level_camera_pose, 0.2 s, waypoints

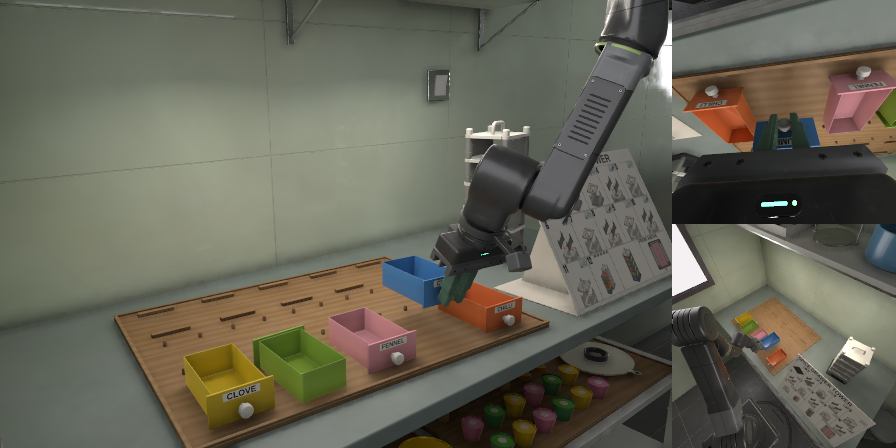R 177 320 811, -21 91 37, -87 -1 -49, 17. Base. Camera 410, -1 24 97, 100 3 0
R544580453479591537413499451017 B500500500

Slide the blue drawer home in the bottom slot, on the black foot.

R542570461483591539408500460000
